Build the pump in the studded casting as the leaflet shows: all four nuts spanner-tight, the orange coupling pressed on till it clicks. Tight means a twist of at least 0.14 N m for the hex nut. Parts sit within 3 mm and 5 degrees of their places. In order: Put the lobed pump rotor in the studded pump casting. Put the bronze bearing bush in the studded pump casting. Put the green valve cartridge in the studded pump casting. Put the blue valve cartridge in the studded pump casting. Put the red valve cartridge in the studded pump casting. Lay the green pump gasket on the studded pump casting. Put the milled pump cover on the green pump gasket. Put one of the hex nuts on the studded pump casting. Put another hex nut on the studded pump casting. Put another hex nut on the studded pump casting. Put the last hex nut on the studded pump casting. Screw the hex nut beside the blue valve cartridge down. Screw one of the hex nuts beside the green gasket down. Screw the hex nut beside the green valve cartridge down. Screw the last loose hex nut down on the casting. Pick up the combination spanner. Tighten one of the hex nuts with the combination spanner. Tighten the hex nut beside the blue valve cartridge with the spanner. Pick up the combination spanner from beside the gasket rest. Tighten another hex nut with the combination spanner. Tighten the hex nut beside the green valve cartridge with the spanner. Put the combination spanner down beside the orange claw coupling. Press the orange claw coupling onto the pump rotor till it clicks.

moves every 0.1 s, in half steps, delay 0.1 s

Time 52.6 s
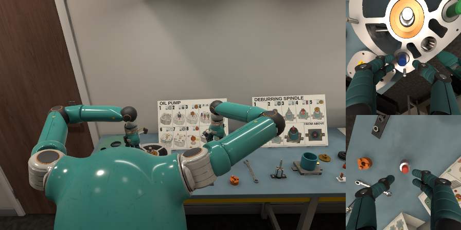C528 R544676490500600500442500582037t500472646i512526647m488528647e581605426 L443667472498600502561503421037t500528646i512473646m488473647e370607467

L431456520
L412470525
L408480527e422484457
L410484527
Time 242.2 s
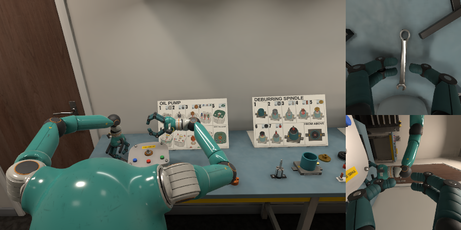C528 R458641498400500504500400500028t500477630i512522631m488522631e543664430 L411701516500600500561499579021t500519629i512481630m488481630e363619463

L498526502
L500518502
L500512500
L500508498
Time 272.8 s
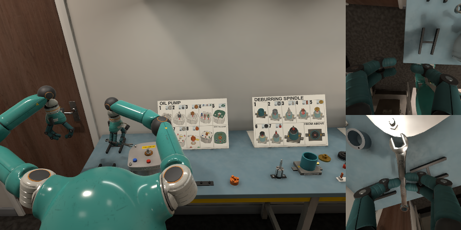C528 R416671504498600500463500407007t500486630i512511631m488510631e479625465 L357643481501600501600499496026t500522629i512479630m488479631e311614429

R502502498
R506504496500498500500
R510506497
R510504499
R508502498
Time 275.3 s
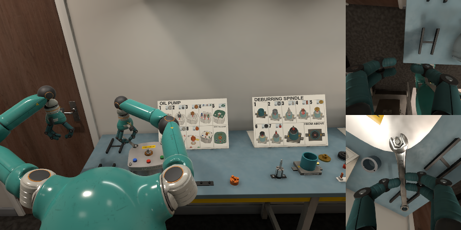C528 R427672510498600501425500434007t500486630i512511631m488511631e487626466 L357643481501600501600499496026t500522629i512479630m488479631e311615430

R508500506500514500500
R515500511500530500500
R517500513500536500500
R517500511500534500500
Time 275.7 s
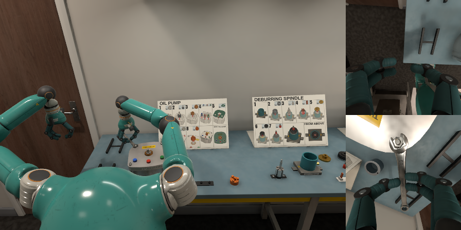C528 R429672512499600502416500445007t500486630i512511631m488511631e488626466 L357644481501600501600499496026t500522629i512479630m488479631e311615430

R517500509500534500500
R519500509500534500500
R520498507500534500500
R520498505500534502500
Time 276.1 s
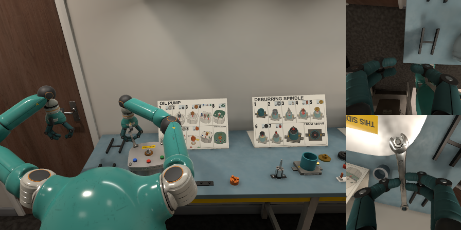C528 R433672514499600502405500469007t500486630i512511631m488511631e490626467 L357644481501600501600499496026t500522629i512479630m488479631e311615430

R520500505500534502500
R520500503500534500500
R520500501502534500500
R520500501500534500500e520494499
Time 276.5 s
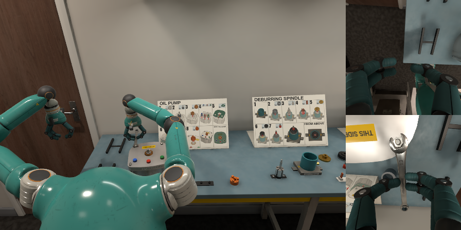C528 R437672515499600502400499494007t500486630i512511631m488511631e493627467 L357644481501600501600499496026t500522629i512479630m488479631e311615430

R520500499500534500500
R520498499500534500500
R522500497500534500500
R520500495500532500500
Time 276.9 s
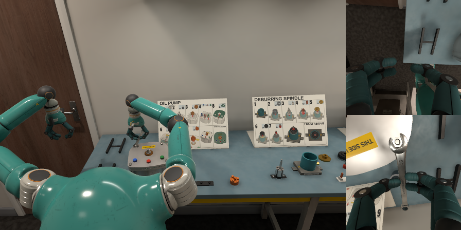C528 R441672515500600502402499520007t500486630i512511631m488511631e497626467 L357644481501600501600499496026t500522629i512479630m488479631e311615430

R514500497500520500500
hold
hold
hold
R500500500500496500500
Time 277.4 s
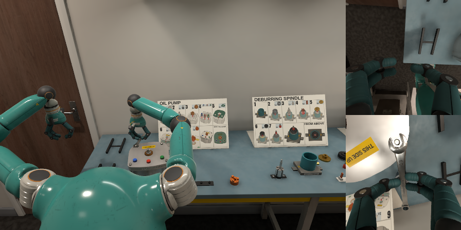C528 R443672515500600502405499532007t500487630i512511631m488511631e500627467 L357644481501600501600499496026t500522629i512479630m488479631e311615430

R498498502500494500500
R496498504500494500500
R496500508500494500500
R497498514t500509493m500492496
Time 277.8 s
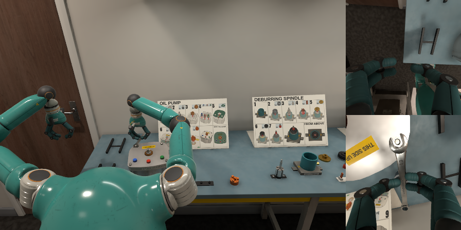C528 R443672515500600502404499528007t500486630i512511631m488511631e499627467 L357643481501600501600500496026t500522629i512479630m488479631e311615430

R497496518500498500500
R499492518
R499484514
R504464508
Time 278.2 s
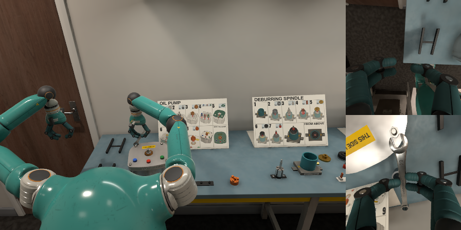C528 R442671519500600502404499527007t500486630i512511631m488511631e496626467 L357644481500600501600500496026t500522629i512479630m488479631e311615430

R514450501
R549456491500510500500
R583472485500522500500e585488493
R599488480500528500500e601496488
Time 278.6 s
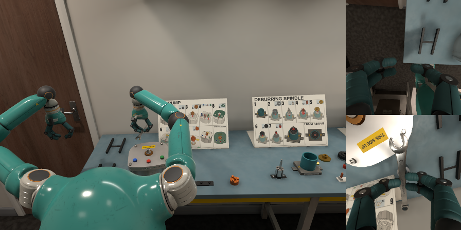C528 R449662518500600502405499532007t500486630i512511631m488511631e499622466 L356644481501600501600499496026t500522629i512479630m488479631e311615430

R600496474500532500500e601502482
R594500462500536500500e602496474
R589498451500536500500e600484464
R582500439498534500500e595488458
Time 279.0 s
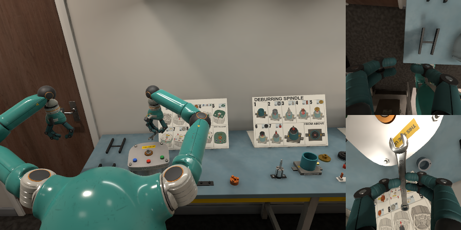C528 R471661512500600503416499554007t500486630i512511631m488511631e521621462 L357644481501600501600499496026t500522629i512479630m488479631e311615429

R574500430498534500500
R569500426498534500500
R565502424498534502500
R563502424498534502500
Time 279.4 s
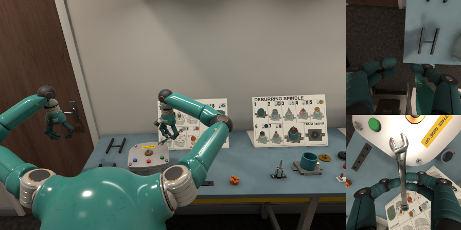C528 R487661496501600503433499574007t500486630i512511631m488511631e542619452 L357644481501600501600499496026t500522629i512479630m488479631e311614429

R561506426498534500500
R548518439498526500500
R535530456498518500500
R519536477498510500500
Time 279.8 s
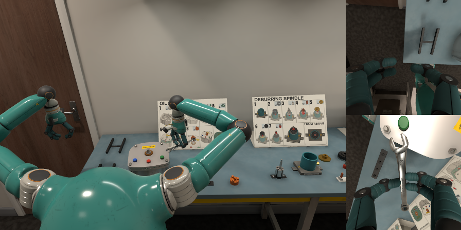C528 R499665481501600502451499587007t500486630i512511631m488511631e557619438 L357643481501600501600499496026t500522629i512479630m488479631e311614429

R506532494
R500522500e502502498
R498512502
R500504502
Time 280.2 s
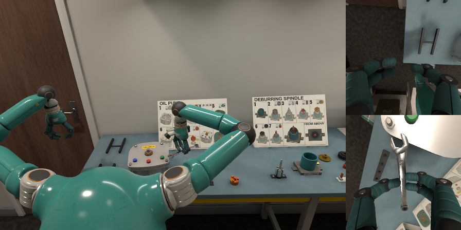C528 R500670479501600501453499588007t500486630i512511631m488511631e560621435 L357643481501600501600499496026t500522629i512479630m488479631e311614429

hold
hold
hold
R496502494500498500500
R493504488
